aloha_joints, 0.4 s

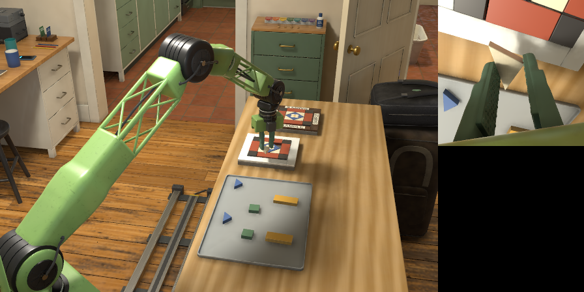R joints -3 54 72 0 55 119, 1042 43 902, 0 0 -100, 90 -45 0, 27. Torso joints 620. Base. Camera -309 -1047 1886, 62 61 -49, 70 -71 -1
[-0.045, 0.935, 1.255, -0.002, 0.956, 2.078, 0.26, 0.620, 0.000, 0.000, 0.000]

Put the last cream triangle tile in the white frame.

[-0.067, 1.104, 0.871, 0.000, 1.161, 1.935, 0.21, 0.620, 0.000, 0.000, 0.000]
